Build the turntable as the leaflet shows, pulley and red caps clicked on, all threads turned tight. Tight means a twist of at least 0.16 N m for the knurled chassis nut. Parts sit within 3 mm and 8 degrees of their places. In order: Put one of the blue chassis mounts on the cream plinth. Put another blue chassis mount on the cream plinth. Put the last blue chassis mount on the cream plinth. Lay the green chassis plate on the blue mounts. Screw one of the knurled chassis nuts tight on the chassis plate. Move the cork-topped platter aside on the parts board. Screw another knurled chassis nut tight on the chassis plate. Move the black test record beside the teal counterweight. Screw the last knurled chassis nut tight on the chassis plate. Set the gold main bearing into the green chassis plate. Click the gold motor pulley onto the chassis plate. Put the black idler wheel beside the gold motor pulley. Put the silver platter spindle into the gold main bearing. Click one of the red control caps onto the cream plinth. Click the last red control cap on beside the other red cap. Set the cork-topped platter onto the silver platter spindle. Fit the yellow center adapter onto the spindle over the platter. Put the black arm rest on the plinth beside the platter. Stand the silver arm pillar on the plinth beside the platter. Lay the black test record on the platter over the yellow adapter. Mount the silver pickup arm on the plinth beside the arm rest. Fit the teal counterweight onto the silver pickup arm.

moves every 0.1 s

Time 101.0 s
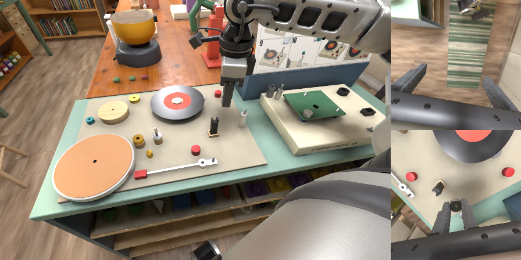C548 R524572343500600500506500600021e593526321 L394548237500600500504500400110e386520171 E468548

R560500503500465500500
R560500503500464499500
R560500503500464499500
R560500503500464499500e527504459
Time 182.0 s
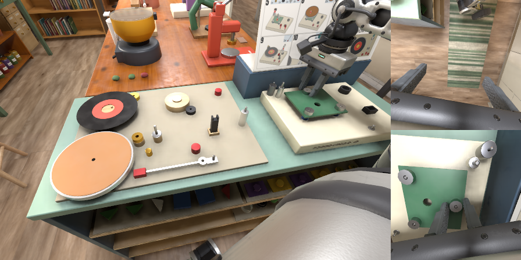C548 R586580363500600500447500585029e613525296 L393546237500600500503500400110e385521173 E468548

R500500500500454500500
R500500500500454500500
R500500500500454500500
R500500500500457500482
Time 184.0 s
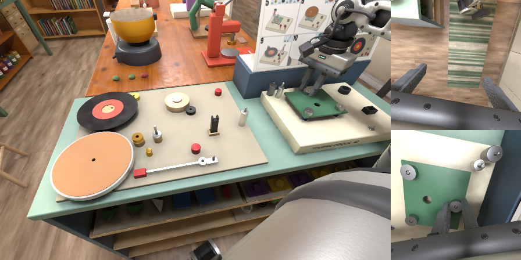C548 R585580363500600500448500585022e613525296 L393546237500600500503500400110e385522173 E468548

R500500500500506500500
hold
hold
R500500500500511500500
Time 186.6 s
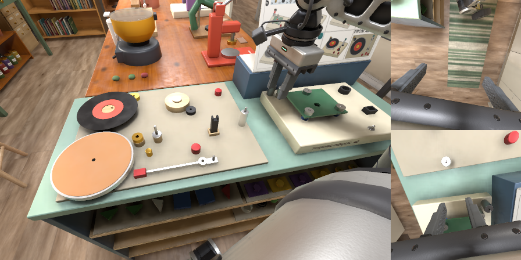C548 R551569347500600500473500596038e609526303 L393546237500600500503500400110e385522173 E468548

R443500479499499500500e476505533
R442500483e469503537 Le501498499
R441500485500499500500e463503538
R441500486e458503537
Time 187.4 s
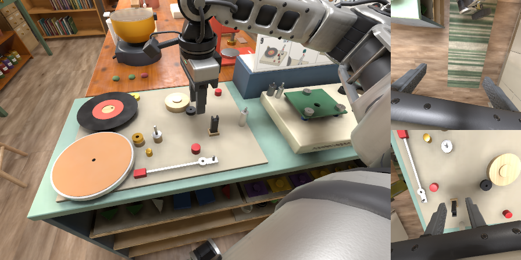C548 R499569333500600500470500596038e572529332 L393546237500600500503500400110e385522173 E468548

R441502487500499500500
R441505487
R442509487500499501500
R449517488
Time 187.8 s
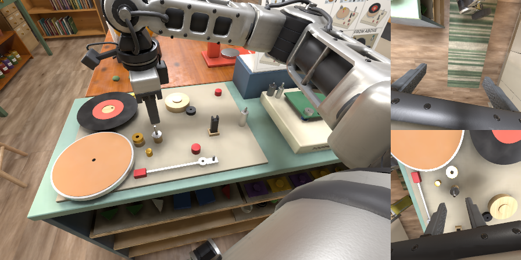C548 R473572327500600500469500595038e546530337 L393546237500600500503500400110e385522173 E468548

R458524490500499501500
R473524493
R487518497
R496510499
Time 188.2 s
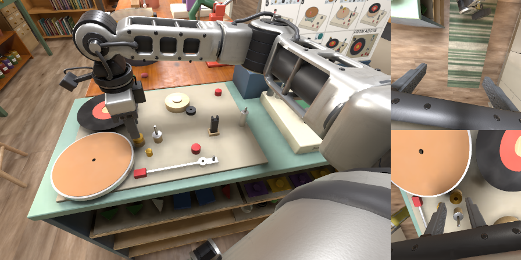C548 R463581325500600500469500595038e534534336 L393546237500600500503500400110e385522173 E468548

hold
hold
hold
R501508501
R501515501
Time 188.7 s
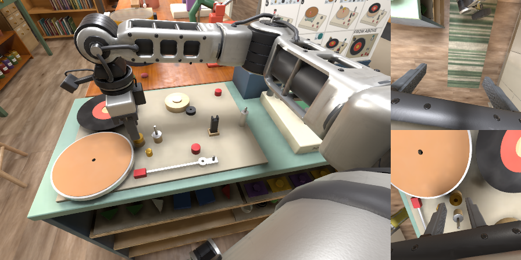C548 R463582325500600500469500595038e534535336 L393546237500600500503500400110e385522173 E468548

R501517500
R500515500
R500509500
hold
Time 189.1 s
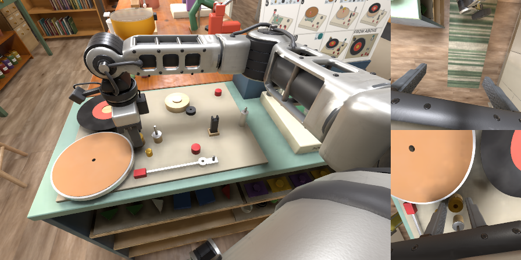C548 R463589325500600500469500595038e534538335 L393546237500600500503500400110e385522173 E468548

hold
R500500500500500500462
hold
hold
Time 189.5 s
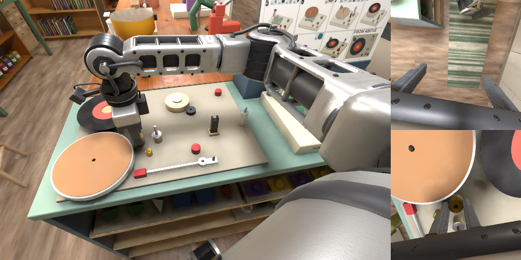C548 R463589325500600500469500595027e534538335 L393546237500600500503500400110e385522173 E468548

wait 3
R500495500
R500490500
R500487500
R500487500
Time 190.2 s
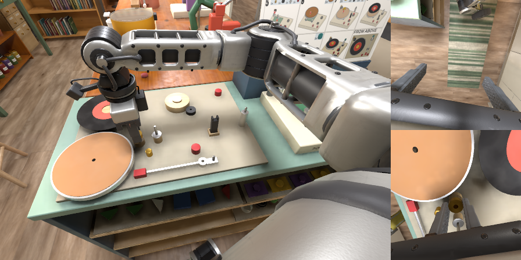C548 R463585325500600500469500595027e534536335 L393546237500600500503500400110e385522173 E468548

R500484500
R502481500
R513474501e512483503
R526469503e524483504
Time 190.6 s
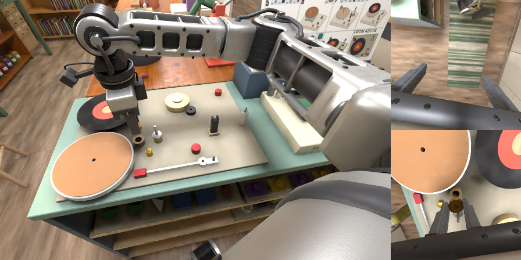C548 R466576325500600500469500595027e536532336 L394546237500600500503500400110e385522173 E468548

R543477504e539492503
R555489504e553496501
R561496504 Le501499501
R562499505
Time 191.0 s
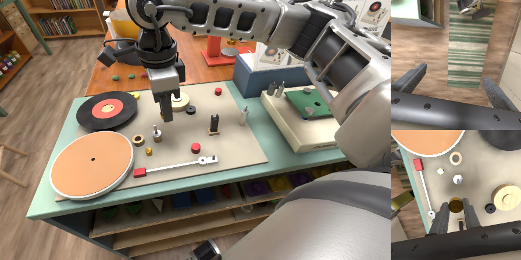C548 R488569327499600500469499595027e558528336 L393546237500600500503500400110e385521173 E468548

R561500506
R561501506
R561500507
R561500509
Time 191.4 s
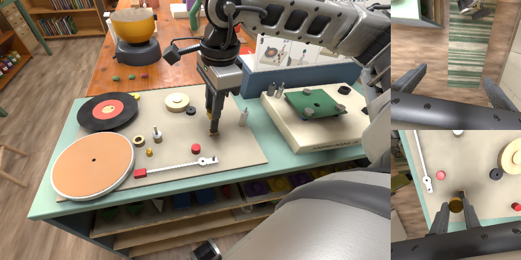C548 R514570330499600500469499595027e585529326 L393546237500600500503500400110e385521172 E468548

R561500511
R560500512
R560500513
R559500516
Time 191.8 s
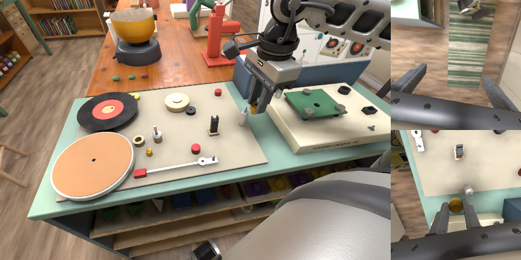C548 R541570335499600500468500595027e607527307 L393546237500600500503500400110e385521172 E468548

R558500517
R558500518
R558500519e514497470
R558500519e510500476
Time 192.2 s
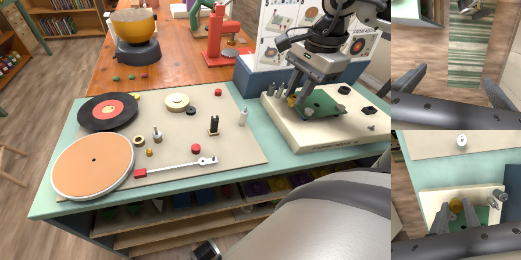C548 R567570343499600500469500595027e616524291 L393546237500600500503500400110e385521172 E468548

R556500518e506500483
R550501516e504499488
R534503511
R519505506
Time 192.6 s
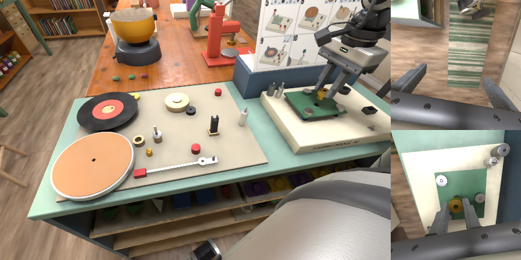C548 R587570349499600500469500595027e618524284 L393546237500600500503500400110e385521172 E468548

R508503503
R502501501
hold
hold
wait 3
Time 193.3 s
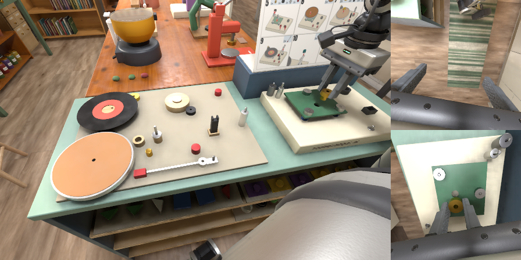C548 R590571350500600500469500595027e618524284 L393546237500600500503500400110e385521172 E468548

R499499500
hold
hold
hold
R497507499
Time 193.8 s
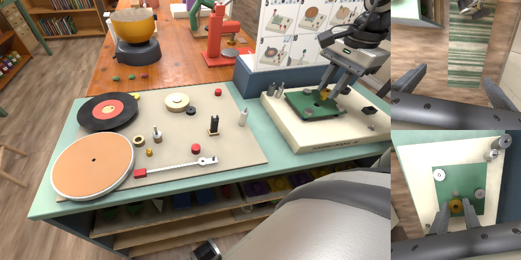C548 R589571350500600500469500595027e618524284 L393546237500600500503500400110e385521172 E468548

R494513498
R496514498
R498511499
R500506500
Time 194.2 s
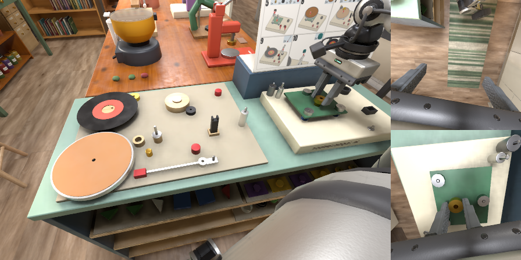C548 R588577350500600500469500595027e618524284 L393546237500600500503500400110e385521172 E468548

R500502500
hold
R500500500
hold
R500503500
R500505500
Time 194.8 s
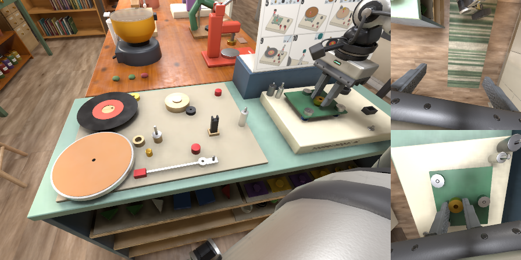C548 R588578350500600500469500595027e618524284 L393546237500600500503500400110e385521172 E468548

R500506500
R500505500500500500510
R500503500500500500508
hold
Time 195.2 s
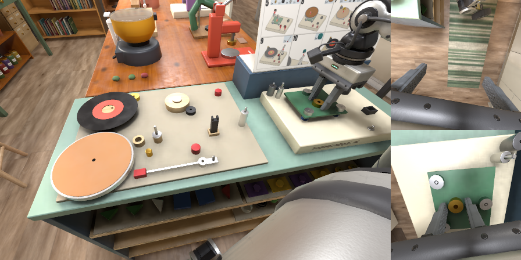C548 R588580350500600500469500595035e618524284 L393546237500600500503500400110e385521172 E468548

hold
hold
hold
R499492500500499500500
R494484498500497499492
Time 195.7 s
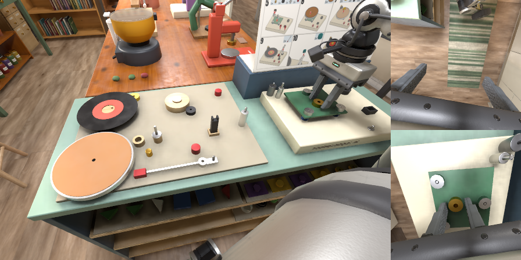C548 R587578349500600500467500595034e618524284 L393546237500600500503500400110e385521172 E468548

R476484493501491498500
R457488488502485497500
R446493485502481496500e493506521 L500500500
R442497484502480496500
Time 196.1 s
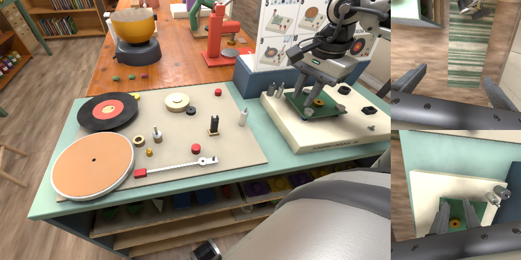C548 R568573344505600504446500584027e616525289 L394546237500600500503500400110e385521172 E468548

R440499483502479496500
R440500483503479496500
R440500483503479497500
R440500483503479497500
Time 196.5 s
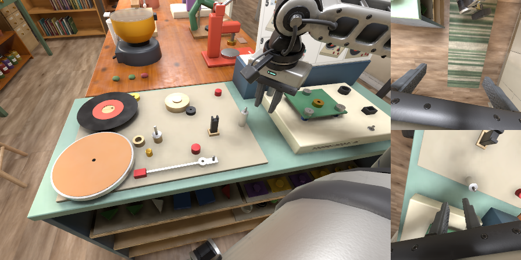C548 R542573336509599511422500563027e607527306 L394546237500600500503500400110e385521172 E468548

R440500483504479497500
R441501483504479498500e450505545
R441501483504478498500
R440499484505478499500
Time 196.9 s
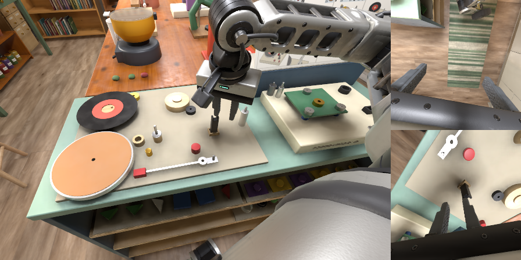C548 R515572329508598520406501534027e585529326 L394546237500600500503500400110e385521173 E468548

R440500483505479499500e437494529
R440501483505479499500e437482521 Le501498499
R440503483505479500500e437486514
R441506483505479501500e439494507
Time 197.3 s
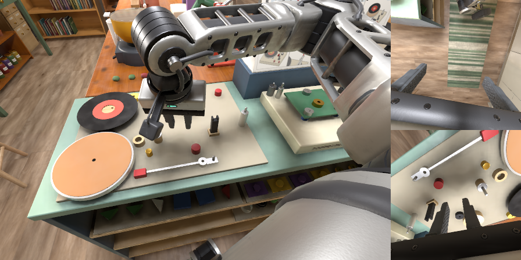C548 R489574321501596530400501503027e556525336 L394546237500600500503500400110e385521172 E468548

R446513485504480501500e446504502
R454519487503483501500e455509498
R470521492502489501500
R485518496501495501500
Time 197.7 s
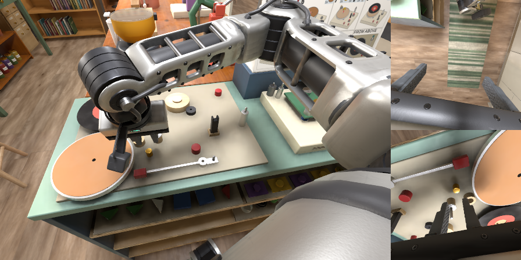C548 R472581317494594534402501482027e537528336 L394546237500600500503500400110e385521172 E468548

R495510499500498501500
hold
hold
hold
hold
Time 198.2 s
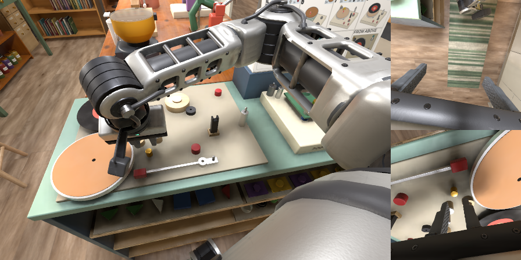C548 R471583317493594533402500481027e536529336 L394546237500600500503500400110e385521172 E468548

hold
R500509500
R500518500
R500521500
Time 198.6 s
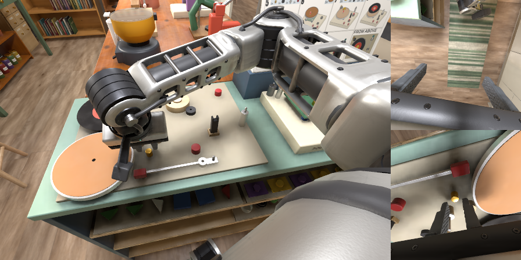C548 R471588317493594533402500481027e536531336 L394546237500600500503500400110e385521172 E468548

R500518500
R500511499
hold
R500500500
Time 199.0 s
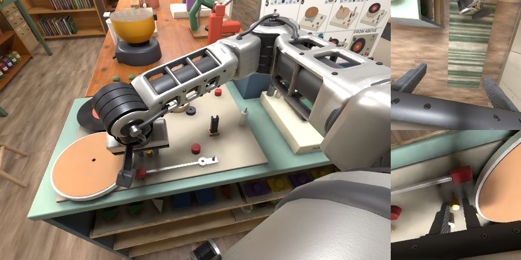C548 R471592316493594533402500481027e536534336 L394546237500600500503500400110e385521172 E468548

R500500500500500500473
hold
hold
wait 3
R502492501
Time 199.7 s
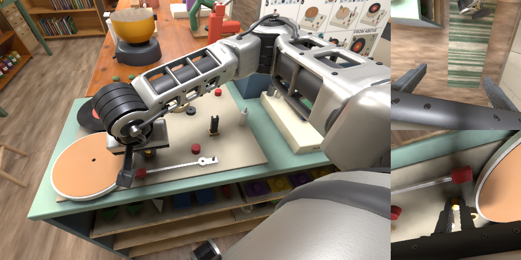C548 R471592316493594533402500481015e536534336 L394546237500600500503500400110e385521172 E468548

R506483504
R517472511500499500500
R528465518
R537463523500499500500
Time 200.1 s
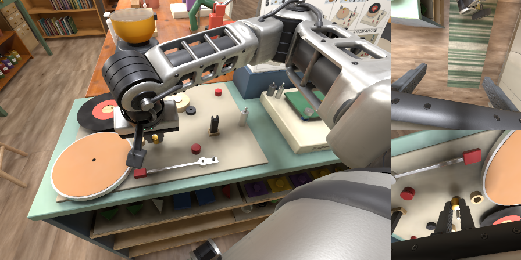C548 R478581321493594533402500480015e546528337 L394546237500600500503500400110e385521172 E468548

R542466525500498499500
R546473528500498499500
R549481531500498500500
R552488532500498500500
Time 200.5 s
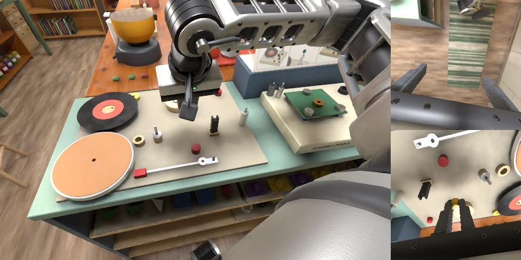C548 R498569333492594533403499477015e573523332 L394546237500600500503500400110e385521172 E468548

R552493532500498499500
R552497532500498499500
R553499532500498500500
R553499533501498500500
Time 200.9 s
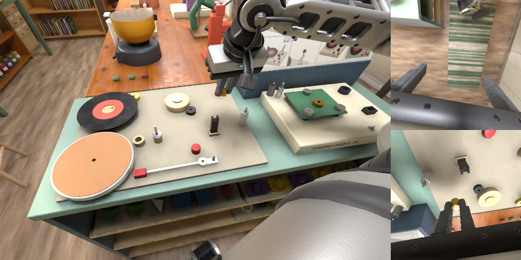C548 R522567347490594532404499473015e597526317 L394546237500600500503500400110e385521172 E468548

R553500533501498499500
R553500532500498499500
R552500532500498500500
R550500531501498500500
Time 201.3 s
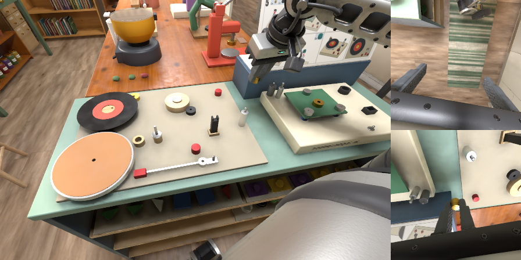C548 R545567362489594532404499470015e609527303 L394546237500600500503500400110e385521172 E468548

R546500528501498499500
R532502520
R518505511500499500500
R507504504
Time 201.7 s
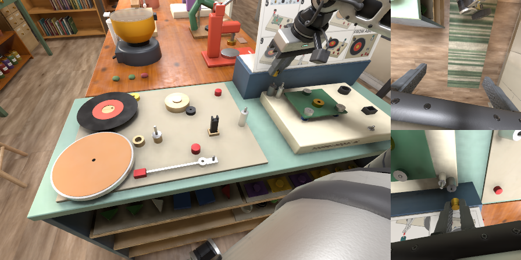C548 R560568371489594532405500468015e612527299 L394546237500600500503500400110e385521172 E468548

hold
R499500500
hold
R500501500
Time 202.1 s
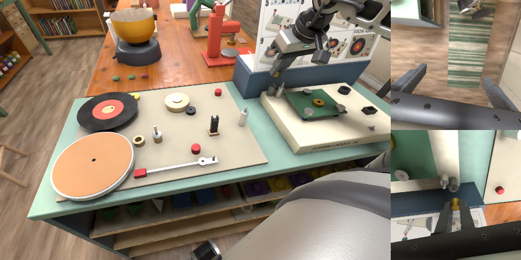C548 R560568371489594532405500468015e612527299 L394546237500600500503500400110e385521172 E468548

R500506497e502503497
R501512494e503504495
R501513495
R501512498
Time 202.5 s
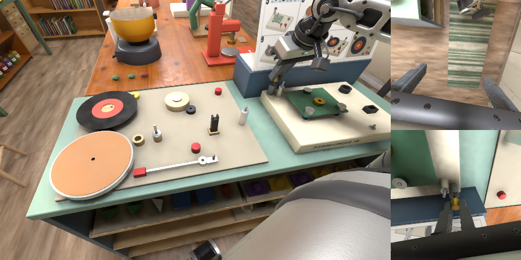C548 R560572369489594532405500468015e613527297 L394545237500600500503500400110e385521173 E468548

hold
R500502500
R500500500
hold
R500501500
R500505500
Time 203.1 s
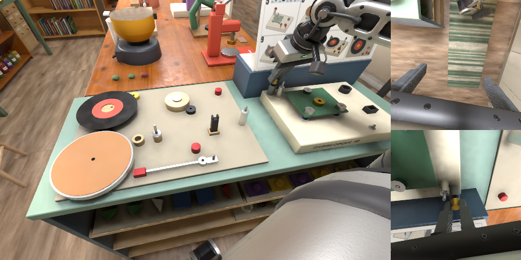C548 R560573369489594532405500468015e613527297 L394545237500600500503500400110e385521173 E468548

R500509500
R500510500
R500511500
R500512500
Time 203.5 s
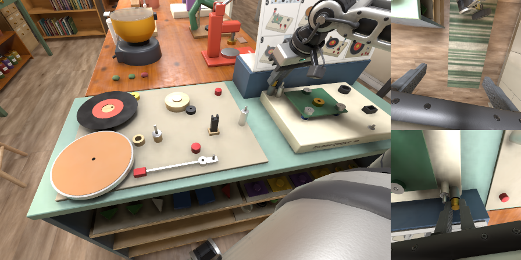C548 R561575370489593534405500468015e613527297 L394545238500600500503500400110e385521173 E468548

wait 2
R500508500
R500504500
R500500500
R500497500
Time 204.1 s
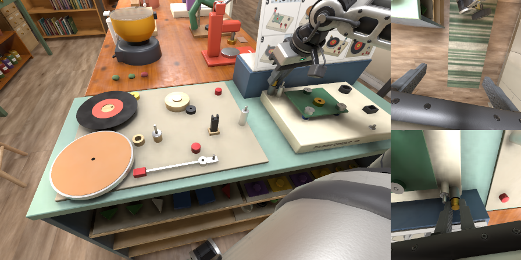C548 R561575369489594533405500468015e613527296 L394545237500600500503500400110e385521173 E468548

hold
R500496500
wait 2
R500498500
R500499500501500500510
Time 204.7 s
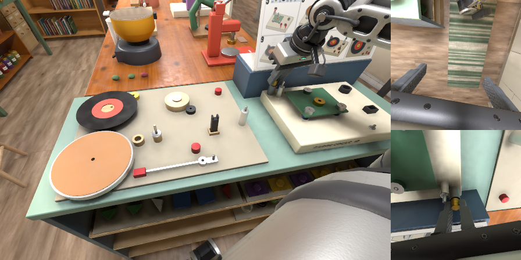C548 R560575369489594532405500468015e613527297 L394545237500600500503500400110e385521173 E468548

R500500500501500500508
hold
R500501499
hold
hold
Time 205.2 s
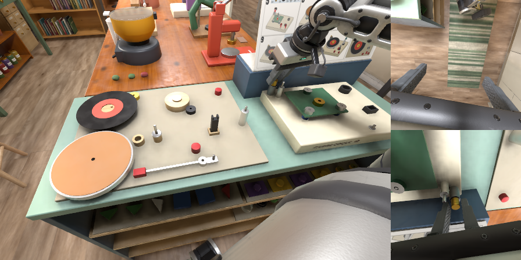C548 R560574370489594533405500468023e613527296 L394545237500600500503500400110e385521173 E468548

R500493500
R498484499499503500500
R489481496495513499500
R480484493491524498519
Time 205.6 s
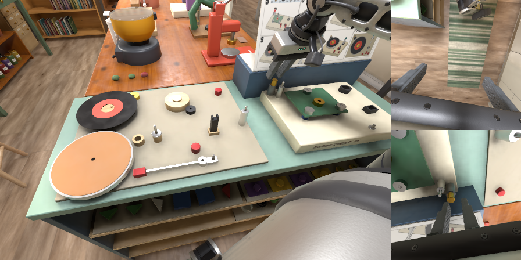C548 R557568368494595529402499481024e611527299 L394545237500600500503500400110e385521173 E468548

R474490490490531499500e478496533
R473495486489534500500e476495530
R473498485488534501500e478495527 Le501498499
R473500486489534503500e478496522
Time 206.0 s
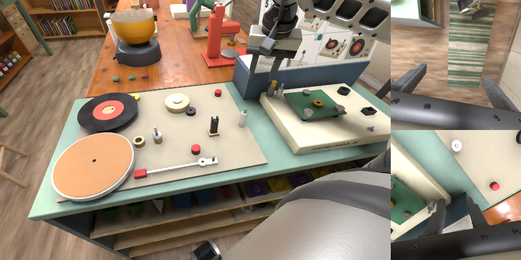C548 R545567362504599513405500531042e602527313 L394547237500600500503500400110e385521172 E468548

R472500488490534505500
R472500489490535506500
R471501492491535507500
R471501495492534508500
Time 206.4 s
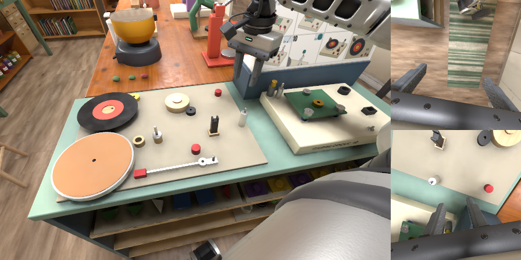C548 R533567358497600498434500575042e594526320 L394546237500600500503500400110e385521172 E468548

R471500498493534510500
R470500500494534511500
R469501501496534511500
R469503502498535511500
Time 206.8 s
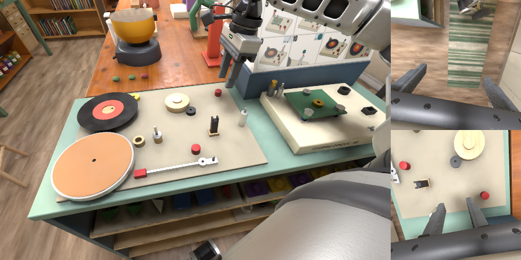C548 R519568358479598496480500598042e591526322 L394546237500600500503500400110e385521172 E468548

R469506501499535512500e501500498
R470510500500534512500
R471515499502534512500
R472520498504534511500
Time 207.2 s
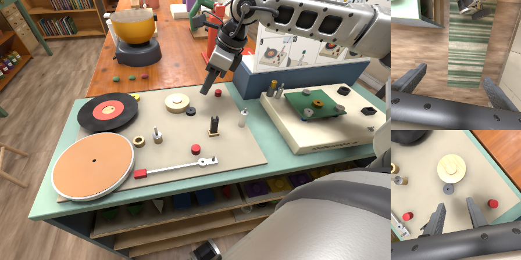C548 R506573358464593513532500595042e591528322 L394547237500600500503500400110e385521172 E468548

R473524496505533510500
R475525495505530509500
R482521496504520507500
R491515498502511504500
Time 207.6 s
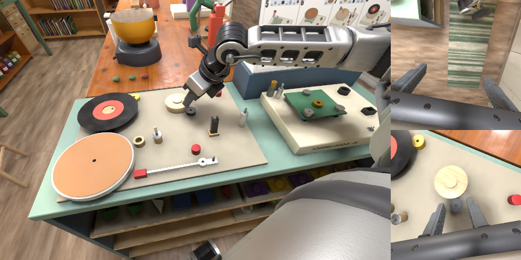C548 R497583356462587532564500577042e589532324 L394547237500600500503500400110e385521172 E468548

R497508499
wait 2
R500500500
R500501500
R500508501
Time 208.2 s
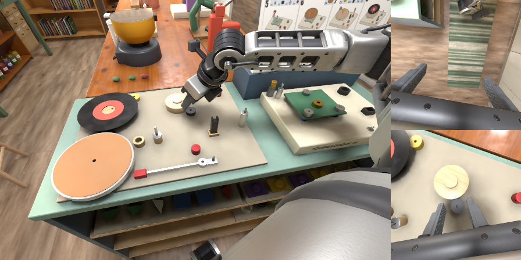C548 R496585356462587533566500575042e588533324 L394547237500600500503500400110e385521172 E468548

R500515501500501500500
R500517500e499502501
R500516500e499501501
R499510500
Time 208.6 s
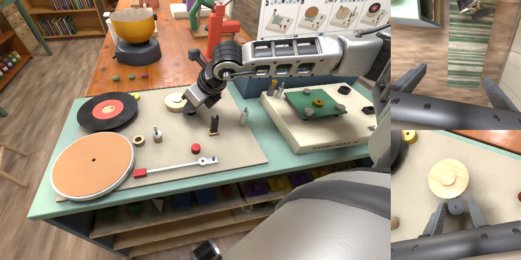C548 R496591357463587533567500575042e587533325 L394546237500600500503500400110e385521172 E468548

hold
hold
R500500500500500500460
R500500500500500500460
